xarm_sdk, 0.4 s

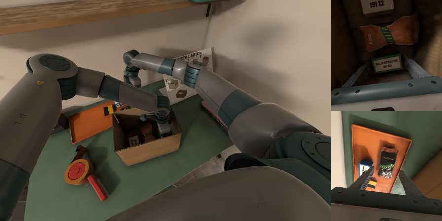R 721 -31 907, -6 23 -97, -97 -25 0, 82. L 433 -132 838, 0 1 -100, 100 -8 0, 104. Base. Head -22 52. Camera 127 -30 1483, 57 -23 -79, -37 -93 0
right.set_servo_cartesian([720.6, -31.5, 907.1, -179.8, 13.7, -75.5])
right.set_gripper_position(548)
left.set_servo_cartesian([432.9, -132.2, 838.3, 179.8, -0.3, 85.4])
left.set_gripper_position(688)
base.move(0.0, 0.0, 0.0)
head.move(-22.0, 51.9)

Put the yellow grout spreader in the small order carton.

right.set_servo_cartesian([720.5, -31.3, 907.0, -179.8, 13.7, -75.5])
left.set_servo_cartesian([432.9, -132.4, 944.3, 179.8, -0.3, 85.4])
base.move(0.1, 0.0, 0.0)
